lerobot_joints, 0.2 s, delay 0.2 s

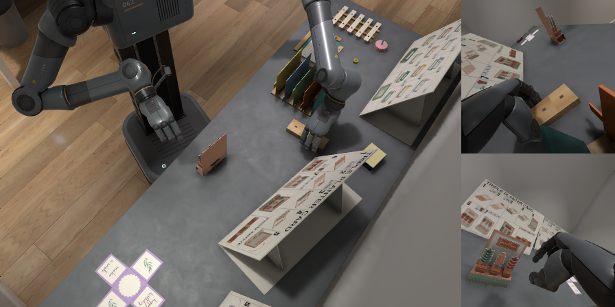R joints 6 51 -48 144 -24 -77 79, 467 -122 141, 49 9 -87, 87 -12 48, 9, tips 17 30 123, 25 66 125, 6 44 75, -13 41 67. L joints 58 67 -67 81 116 -52 -57, 622 278 22, 1 1 -100, -37 93 1, 49, tips 16 -14 124, 27 -80 125, 6 -80 125, -16 -80 121. Torso joints 658. Camera 1075 -305 1195, -40 24 -88, 52 85 0
{"right_j1.pos": 6.4, "right_j2.pos": 50.9, "right_j3.pos": -47.7, "right_j4.pos": 144.1, "right_j5.pos": -23.5, "right_j6.pos": -76.7, "right_j7.pos": 78.7, "right_grip.pos": 9, "right_thumb_x.pos": 16.6, "right_thumb_y.pos": 29.6, "right_thumb_z.pos": 123.3, "right_index_x.pos": 25.2, "right_index_y.pos": 65.6, "right_index_z.pos": 125.4, "right_middle_x.pos": 5.6, "right_middle_y.pos": 43.5, "right_middle_z.pos": 75.0, "right_ring_x.pos": -13.1, "right_ring_y.pos": 40.6, "right_ring_z.pos": 67.0, "left_j1.pos": 58.0, "left_j2.pos": 67.2, "left_j3.pos": -66.8, "left_j4.pos": 81.3, "left_j5.pos": 116.4, "left_j6.pos": -52.4, "left_j7.pos": -56.5, "left_grip.pos": 51, "left_thumb_x.pos": 16.3, "left_thumb_y.pos": -14.1, "left_thumb_z.pos": 123.6, "left_index_x.pos": 26.5, "left_index_y.pos": -79.7, "left_index_z.pos": 124.9, "left_middle_x.pos": 5.6, "left_middle_y.pos": -80.2, "left_middle_z.pos": 124.9, "left_ring_x.pos": -15.5, "left_ring_y.pos": -79.8, "left_ring_z.pos": 121.3, "t1.pos": 658.0}

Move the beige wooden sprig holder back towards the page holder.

{"right_j1.pos": 6.4, "right_j2.pos": 51.0, "right_j3.pos": -47.6, "right_j4.pos": 144.1, "right_j5.pos": -23.6, "right_j6.pos": -76.7, "right_j7.pos": 78.7, "right_grip.pos": 9, "right_thumb_x.pos": 16.6, "right_thumb_y.pos": 30.1, "right_thumb_z.pos": 123.2, "right_index_x.pos": 25.0, "right_index_y.pos": 64.8, "right_index_z.pos": 125.6, "right_middle_x.pos": 5.6, "right_middle_y.pos": 43.5, "right_middle_z.pos": 75.2, "right_ring_x.pos": -13.2, "right_ring_y.pos": 40.6, "right_ring_z.pos": 67.1, "left_j1.pos": 58.5, "left_j2.pos": 68.0, "left_j3.pos": -66.5, "left_j4.pos": 82.4, "left_j5.pos": 116.3, "left_j6.pos": -52.7, "left_j7.pos": -55.7, "left_grip.pos": 56, "left_thumb_x.pos": 17.1, "left_thumb_y.pos": -12.3, "left_thumb_z.pos": 123.6, "left_index_x.pos": 27.2, "left_index_y.pos": -81.8, "left_index_z.pos": 124.9, "left_middle_x.pos": 5.6, "left_middle_y.pos": -82.0, "left_middle_z.pos": 124.8, "left_ring_x.pos": -15.2, "left_ring_y.pos": -81.6, "left_ring_z.pos": 121.2, "t1.pos": 658.0}
